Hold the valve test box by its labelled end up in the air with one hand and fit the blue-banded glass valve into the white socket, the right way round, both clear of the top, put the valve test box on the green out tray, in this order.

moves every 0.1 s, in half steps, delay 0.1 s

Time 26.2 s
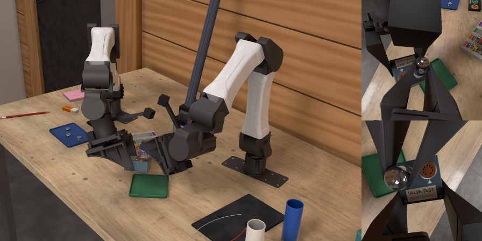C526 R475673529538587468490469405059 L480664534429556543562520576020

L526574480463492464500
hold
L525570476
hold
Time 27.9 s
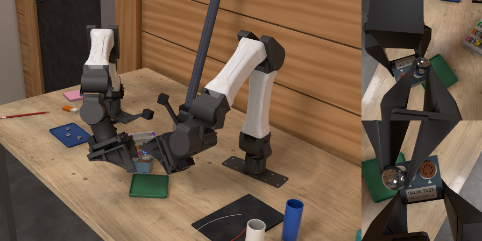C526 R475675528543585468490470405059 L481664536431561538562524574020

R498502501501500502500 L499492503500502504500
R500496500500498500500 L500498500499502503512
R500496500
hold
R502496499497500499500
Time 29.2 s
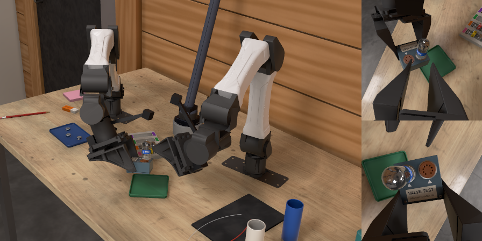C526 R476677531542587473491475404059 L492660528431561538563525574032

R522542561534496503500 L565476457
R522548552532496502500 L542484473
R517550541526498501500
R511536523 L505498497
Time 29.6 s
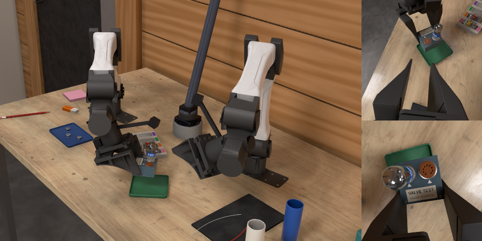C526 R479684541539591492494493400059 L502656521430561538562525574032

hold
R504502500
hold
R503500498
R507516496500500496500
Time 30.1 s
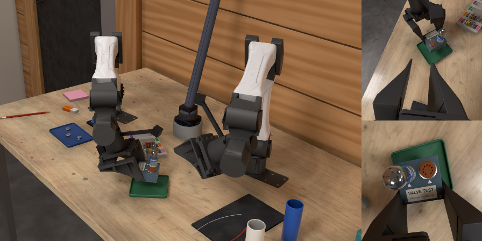C526 R480689544539592498494500400059 L502656521430560538562525574032

R511530496500500493500
R511534496
R509526495
R507520496500500496500
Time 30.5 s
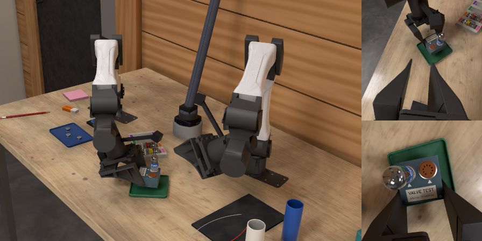C526 R481694544540591498494501400059 L502656521430560538562525574032

R505514497
R505508497
hold
hold
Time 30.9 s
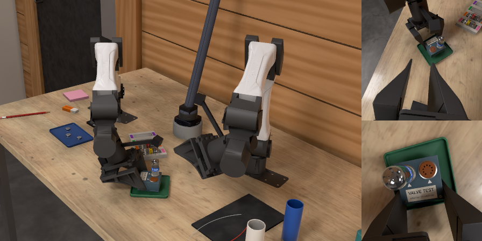C526 R482696543542591498494501400059 L502656521430560538562525574032

hold
R499506498501500502512
hold
hold
hold
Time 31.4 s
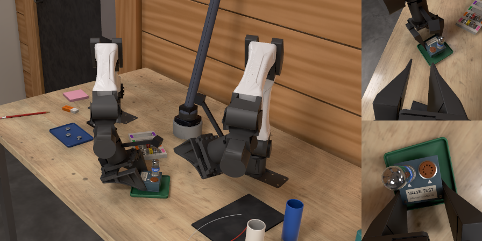C526 R482696543543590499494501400059 L502656521430560538562525574032

hold
hold
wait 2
R499496498
R497480499
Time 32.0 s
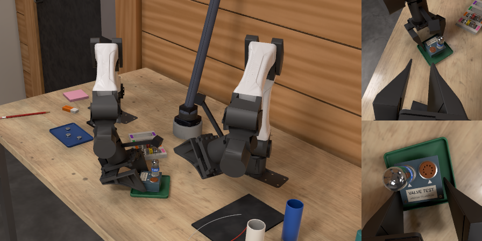C526 R482696543543590499494501400071 L502656521430560538562525574032

R495458499
R491434501
R487418501498500501500
R483414503
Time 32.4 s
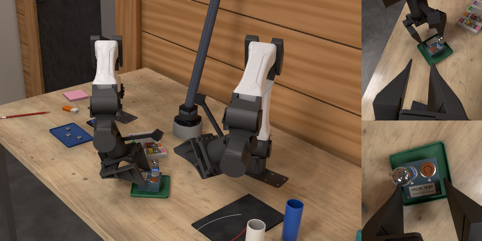C526 R481687543543590499494501400071 L502656521430560538562525574032

R485430502
R489458502
hold
hold
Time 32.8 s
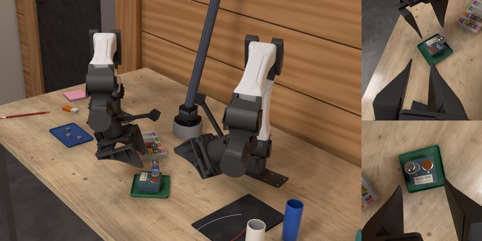C526 R479676543543591498494501400071 L502656521430560538562525574032

hold
hold
hold
hold
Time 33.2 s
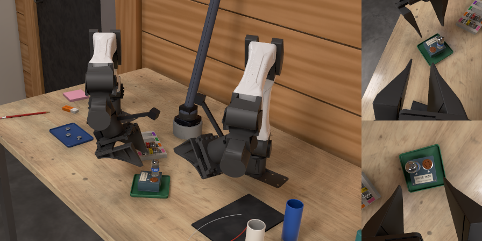C526 R479676543542591498494501400071 L502656521430560538562525574032

hold
hold
hold
hold
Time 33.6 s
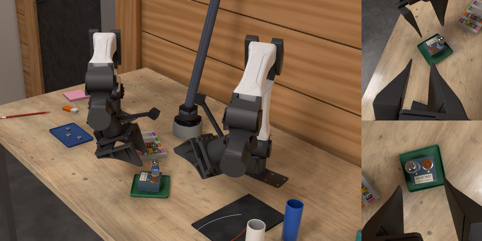C526 R479676543542591498494501400071 L502656521430560538562525574032

done
